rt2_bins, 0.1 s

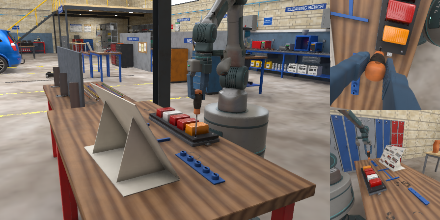R 393 184 1068, 1 -2 -100, -98 18 -1, 31. Base. Camera 1087 1058 1301, -50 -83 -25, -86 51 1

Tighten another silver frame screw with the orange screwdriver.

0 128 129 128 128 128 121 194 128 128 128
